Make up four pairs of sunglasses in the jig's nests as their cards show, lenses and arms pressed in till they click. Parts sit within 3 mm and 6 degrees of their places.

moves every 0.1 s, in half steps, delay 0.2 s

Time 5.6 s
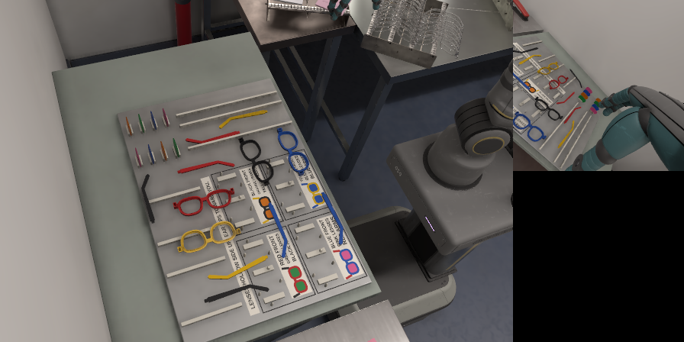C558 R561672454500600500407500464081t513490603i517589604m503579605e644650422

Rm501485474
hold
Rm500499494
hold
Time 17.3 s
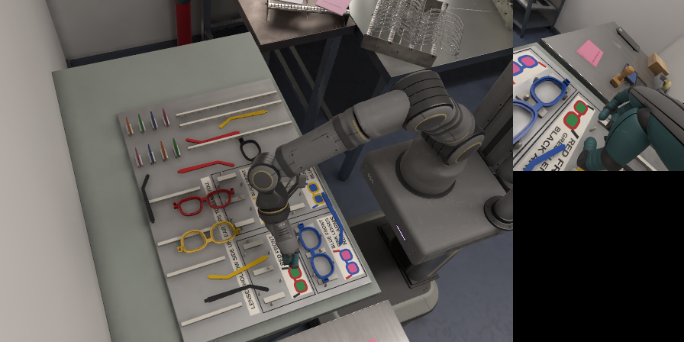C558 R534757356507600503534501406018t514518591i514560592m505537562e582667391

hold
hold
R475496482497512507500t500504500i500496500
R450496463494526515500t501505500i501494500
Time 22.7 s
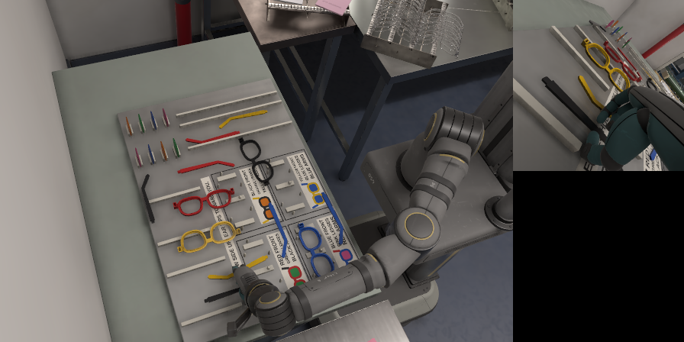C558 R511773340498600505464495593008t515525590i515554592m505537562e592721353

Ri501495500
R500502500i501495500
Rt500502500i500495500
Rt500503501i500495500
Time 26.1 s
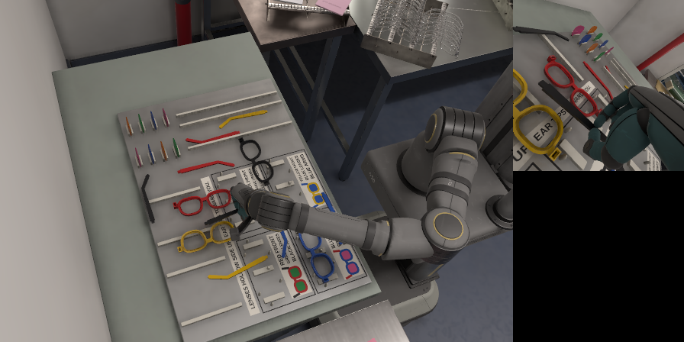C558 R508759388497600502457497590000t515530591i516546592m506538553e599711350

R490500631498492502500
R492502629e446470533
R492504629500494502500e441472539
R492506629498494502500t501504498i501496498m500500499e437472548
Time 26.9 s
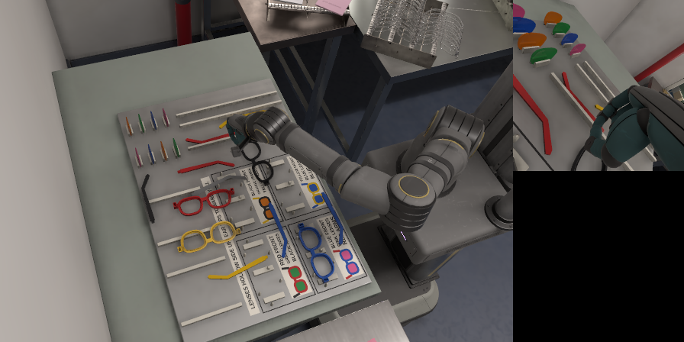C558 R504760435496600499449499586000t515533589i517542590m506538552e578700365

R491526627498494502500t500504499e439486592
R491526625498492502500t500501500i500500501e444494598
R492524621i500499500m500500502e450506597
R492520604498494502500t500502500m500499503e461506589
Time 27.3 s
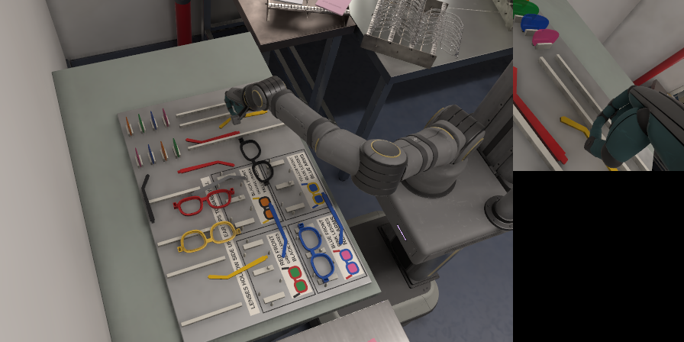C558 R503763456496600498447500585000t515533589i516542590m506538552e569696377

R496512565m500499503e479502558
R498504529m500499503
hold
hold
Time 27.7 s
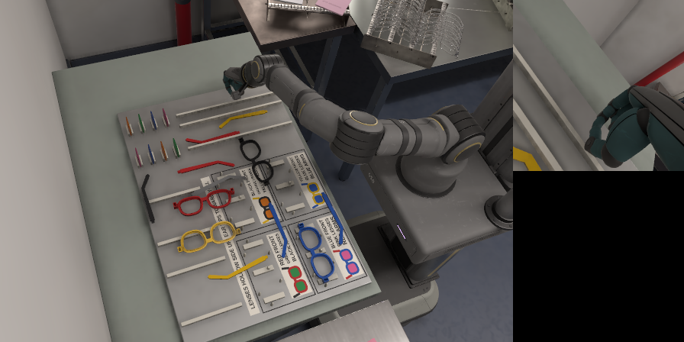C558 R502767475495600496443500582000t515533590i516542591m506537555e561697394

R501498469497500505500
R503496439496502511500t500500499i500501499m500500501
R506492406492502515500t500495500i499508500m500499503
R505492390491504518500t500491501i499511500m500499503e546466428
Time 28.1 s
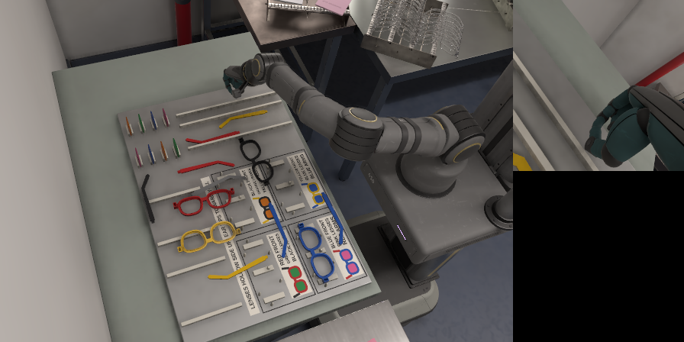C558 R502767474494600496443500582000t515533590i516542591m506536557e562696393

R506492384491504518500t500492501i499510501m500499503e552468427
R506492382491504518500t500495500m500500502e556472429
R506492382491504520500m500501503e561470436
R506492382489502520500e564474442
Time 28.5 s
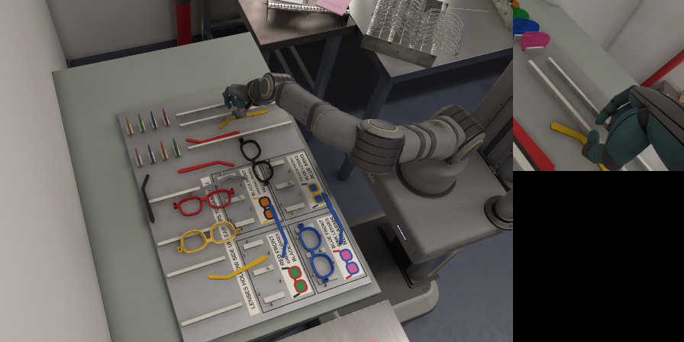C558 R502766456483598491445498584005t514526591i515552591m506535560e569690381

R506494384489502520500e565478448
R506492384489502518500e565480451
R505494388491504518500
R504494394491504518500
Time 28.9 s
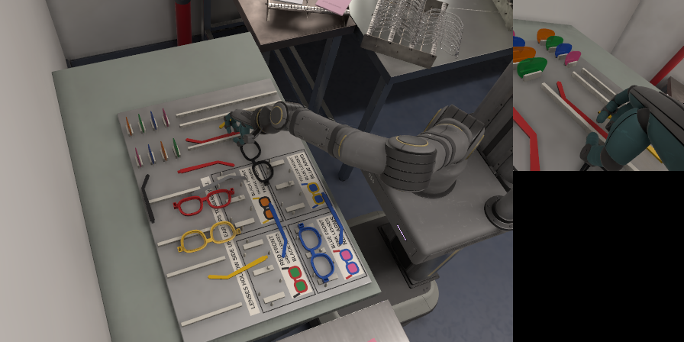C558 R503764431469594485447496585009t514524590i515555592m506536563e584684368

R503494415492502513500
R503496439495502509500
R501498465497500505500
R500500486498500502500
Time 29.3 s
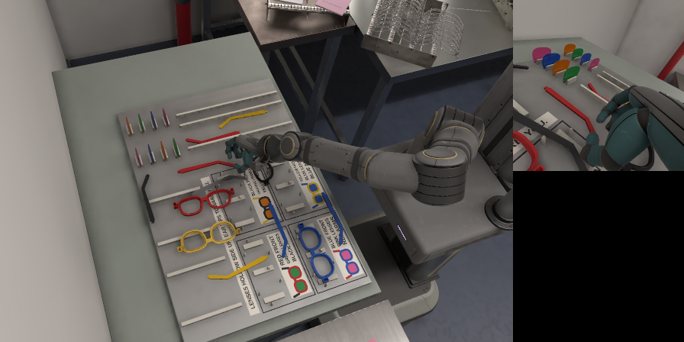C558 R503763414460590481449496586009t514524590i515555592m506536563e592682363

hold
hold
R494518503
R492536501498500500500
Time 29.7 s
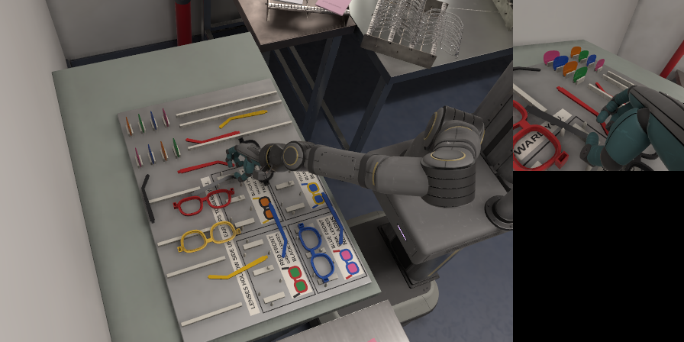C558 R504763409458589480450496586009t514524590i515555592m506536563e594682362

R490542502
R492534499
R494524501
R496516499
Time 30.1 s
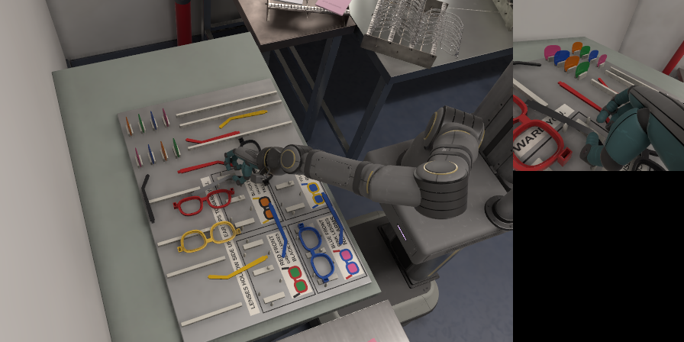C558 R503767409458588480450496586009t514524590i515555592m506536563e593688359

R498510500
hold
hold
hold
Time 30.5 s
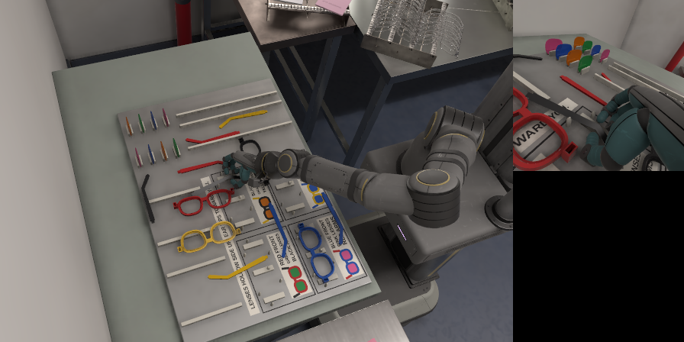C558 R502771409458588480450496586009t514524590i515554592m506536563e591693357

Rt500505500i500495500
hold
Ri500495500
Ri500495500
Ri500501500
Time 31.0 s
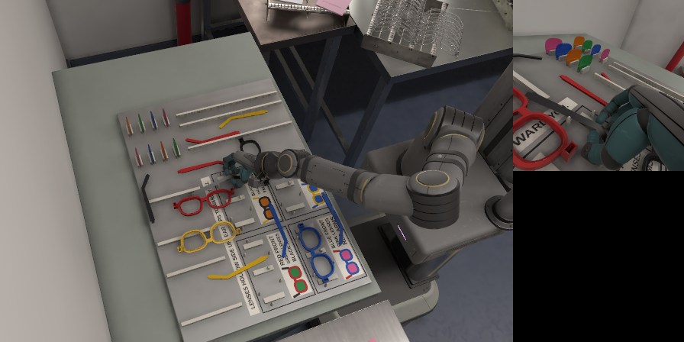C558 R502771409458588480450496586003t514528590i515551592m506536563e591693357

Rt500502500i500501500
Rt500503500
Rt500504500
Rt500504500
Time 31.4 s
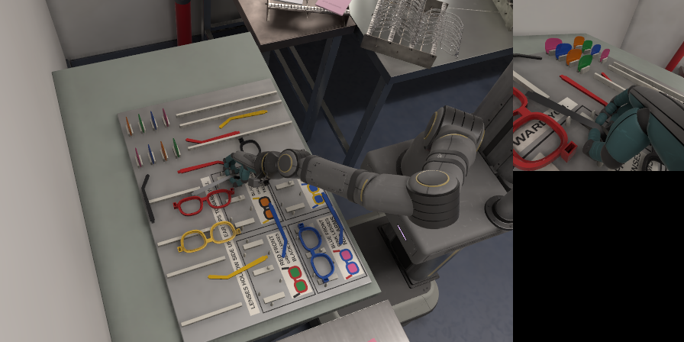C558 R502771409458588480450496586001t515530591i515550592m506536563e591693357

R498500500t500500499i500499499
Rt501501498i501496498m500500498
Rt501502498m500500497
R500492500
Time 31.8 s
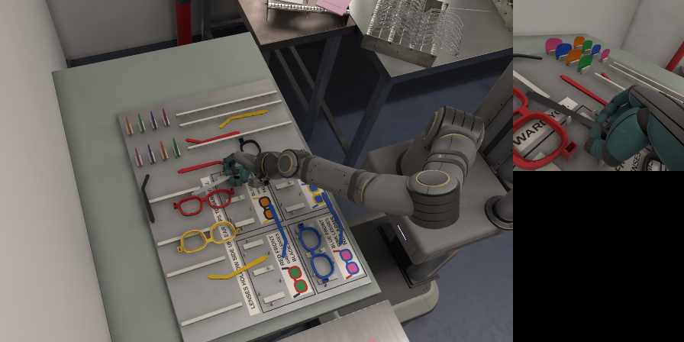C558 R502771409458588480450496586000t515532590i515550591m506536562e591693358

R500478500t500502499m500500497
R500464500m500500497
R498456502t500501500i500499500
R498462502t500501500m500500498
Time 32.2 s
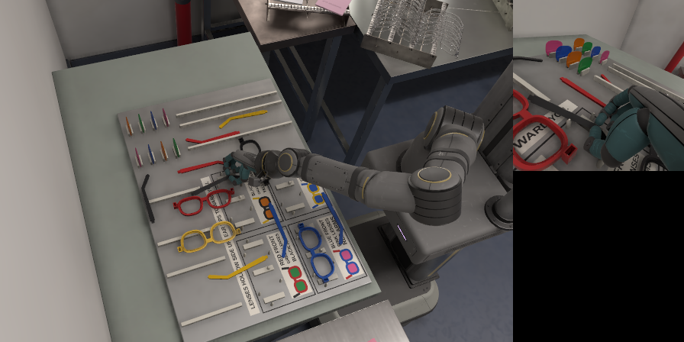C558 R502769409458588479450496586000t515532590i516549591m506536559e592691358

hold
R500492500
hold
Rm500500501
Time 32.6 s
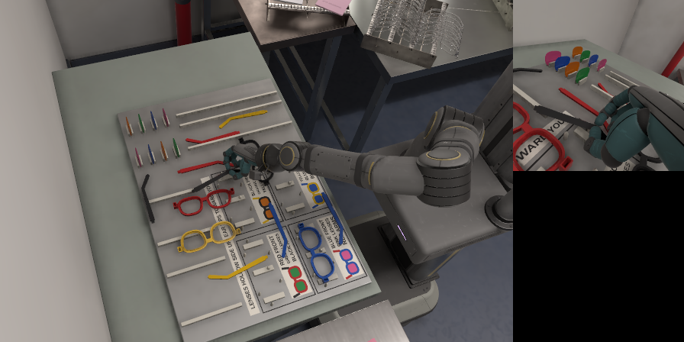C558 R502763409458588479450496586000t515532590i516549591m506536557e593682362

hold
R494488511498498498500
R484466529493498497500
R475438548491496495500
R472414557489494496500e487448559
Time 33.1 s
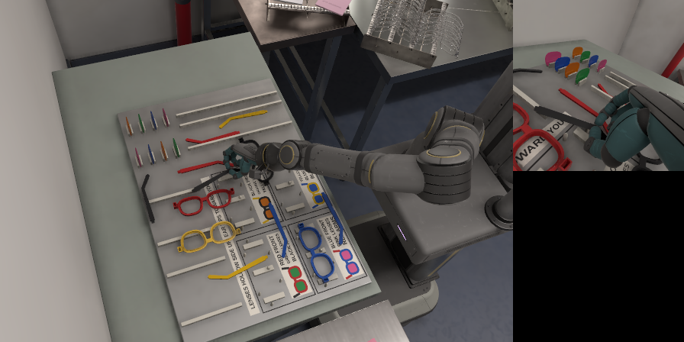C558 R501762410459589479449497586000t515532590i516549591m506536557e593681363

R474404565487494496500e490462550
R472404571488492498500
R468420584488492504500
R465442599487490510500
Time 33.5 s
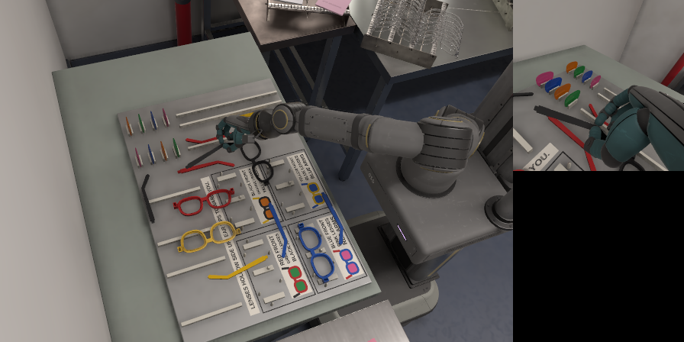C558 R497747420462588471446505584000t515532590i516549591m506536557e590672373

R466472608488490514500e451486590
R469500616491490520500e443506588
R475530611495492521500e435528577
R482554604497494523500i500498500e431546567
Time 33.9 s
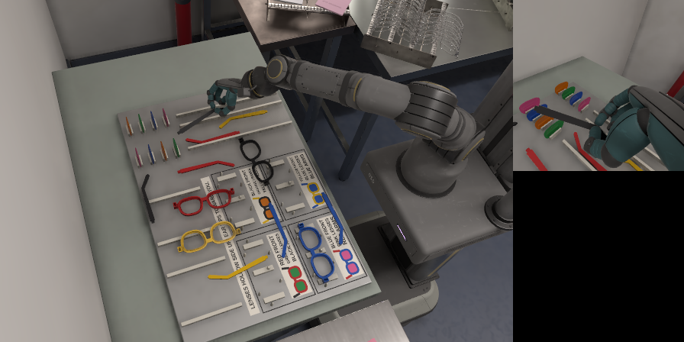C558 R491737438459583462441508580000t515532590i516549591m506536557e584668387

R486574595499496522500t500502499m500500499
R493588588503498522500t500503499i500498499
R499590585505500521500i500497498m500501498
R503584585507500521500t500504498
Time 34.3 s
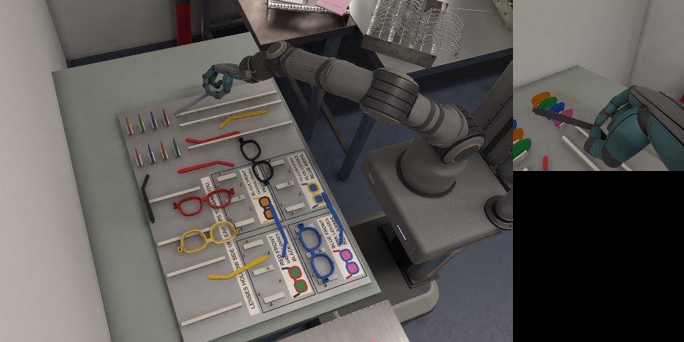C558 R487747456450576459437501578000t515532590i515548592m506536557e572675400

R504568578507500521500m500501498
R506546568507502517500
R505522546506502513500t501503498i500498499
R504508524t501502499i500499500m500500501
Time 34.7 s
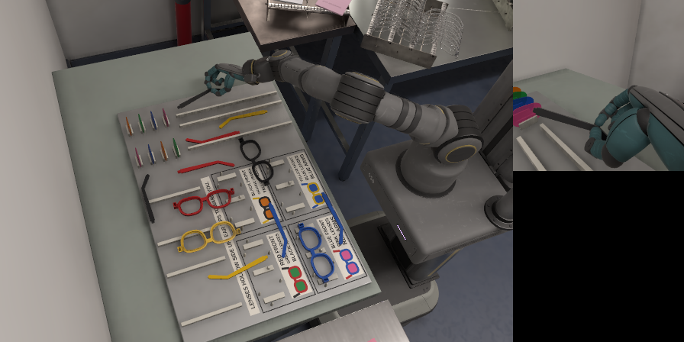C558 R487762473440570462438488577000t514532590i515548591m506538555e561692412

Rm500499502
hold
hold
hold
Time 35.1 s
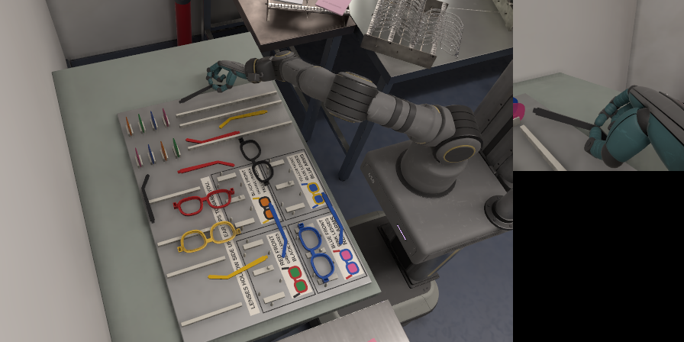C558 R488763476437569464438485577000t514532590i515548591m506537556e560694414

hold
R499500496
hold
hold
R498498500
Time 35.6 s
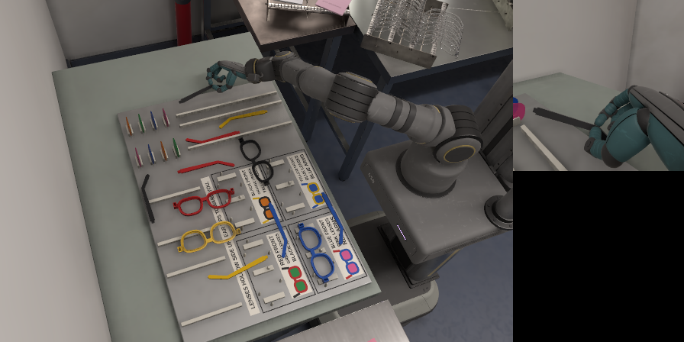C558 R488763476437569464439485577000t514532590i515548591m506537556e560694414

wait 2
R502512500498502500500
R502522500498506502500
R502526500
R500522500
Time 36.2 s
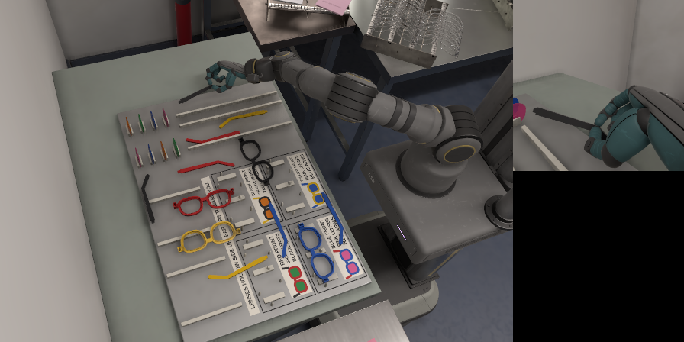C558 R487764476437569464439485578000t514532590i515548591m506537556e560694414

R500516500498500500500
R500512500
hold
hold
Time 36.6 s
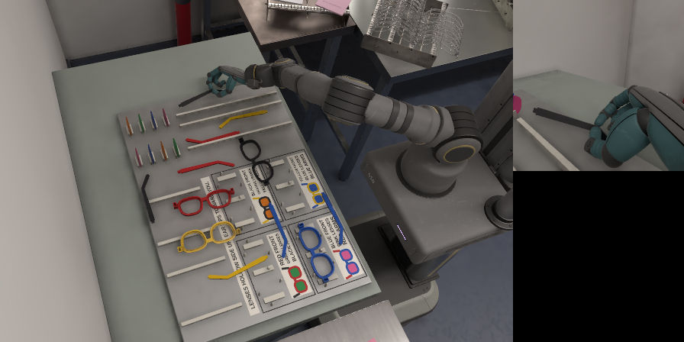C558 R488768476436568465441485579000t514532590i515548591m506537556e559697415

hold
Ri500499500m500500501
Rt500501500
Rt500499500i500501500m500500499
